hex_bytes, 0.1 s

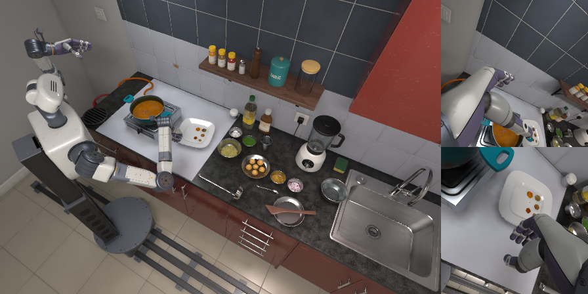R -290 1268 985, -20 95 -25, 47 32 82, 31, tips 15 24 125, 21 70 125, 4 70 125, -13 71 122, -28 72 109. L -709 808 1229, 92 38 -8, -7 -4 -100, 96, tips 15 12 123, 21 -106 124, 4 -106 125, -13 -107 122, -28 -104 102. Base. Camera 2275, 1 80 60, 100 -1 0

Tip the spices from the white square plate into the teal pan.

7C37EA8208036DD66DAD3800800800800800800800800800800800800800800800800800800800800800000800800800800800800800800800800800800800800800800800800
